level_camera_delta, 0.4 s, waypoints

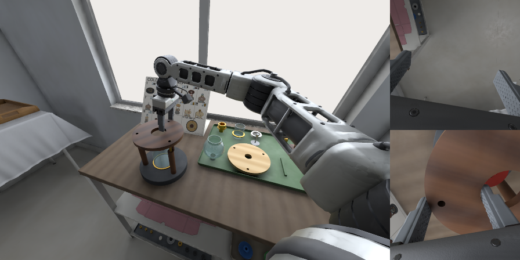R -113 280 454, -13 99 3, -31 -1 -95, 65. L -372 -6 2, 0 100 1, -64 1 -77, 110. Base. Head -31 35. Camera 465, 0 57 82, 100 0 0

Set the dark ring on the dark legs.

R500510499500500500488 L500500500 B500500500
